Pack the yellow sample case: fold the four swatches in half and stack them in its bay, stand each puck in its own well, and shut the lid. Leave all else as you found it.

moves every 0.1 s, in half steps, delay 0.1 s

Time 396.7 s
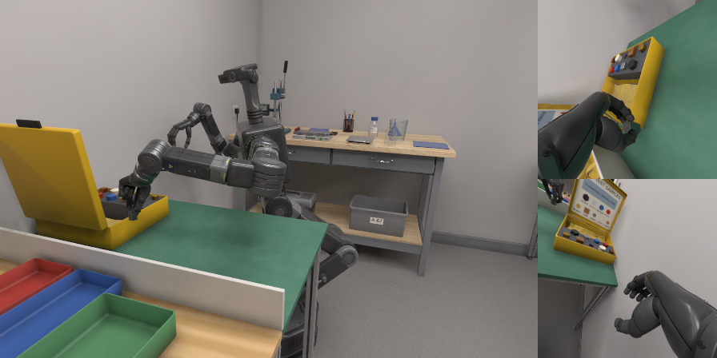C516 R391578659486596477427474436048t515515624i521578625m504579625r487579621l473581609e439603721 L399596489474595487556504417017t515469624i523438626m506436626r490457556l478458551e498561467

L496496562500510500500
L491496565500510500500
L489496563500510500500e470488499
L485496563500510500500e466484501
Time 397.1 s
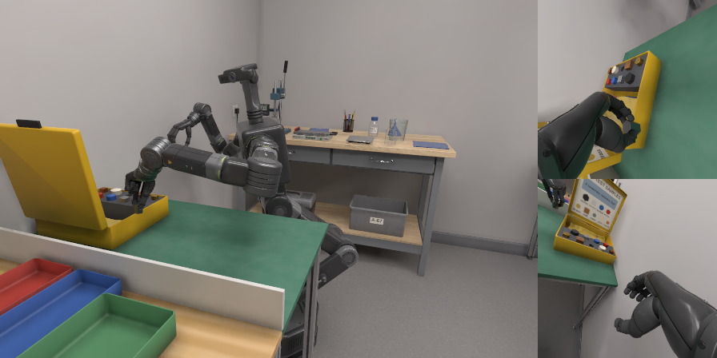C516 R391578659486596477427474436048t515515624i521578625m504579625r487579621l473581609e439603721 L397595504473596488549503413017t515469624i523438626m506436626r490457556l478458551e493560467

L484496563500510500500
L482498562500510500500t499489497
L482496558502510500500
L482496558502510502500
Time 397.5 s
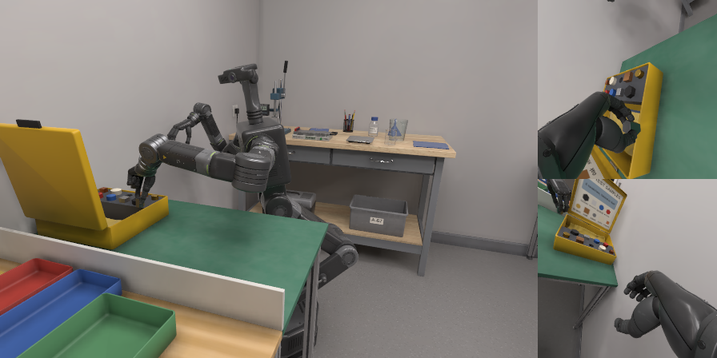C516 R391579659486596477427474436048t515515624i521578625m504579625r487579621l473581609e439603721 L394595515473596490543503410017t515469624i523438626m506436626r490457556l478458551e485558468

L482496554500510502500
L483498552500510500500
L481498552500510500500
L479498552500512500500
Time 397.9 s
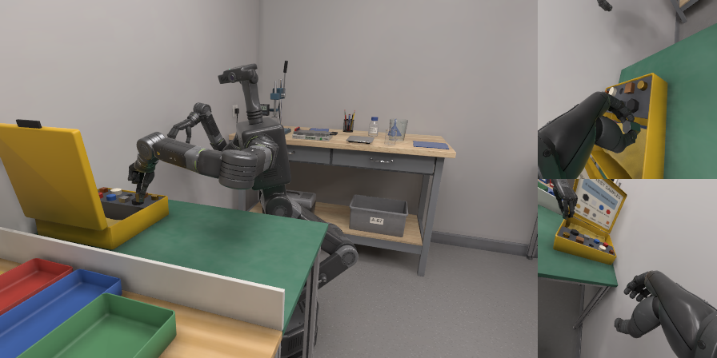C516 R391579659486596477427474436048t515515624i521578625m504579625r487579621l473581609e439603721 L390595526472596492537504407017t515469624i523438626m506436626r490457556l478458551e476556470

L477498552500512502500e452484515
L475498550500512502500
L473498547500512502500
L473498547500510500500m500508496
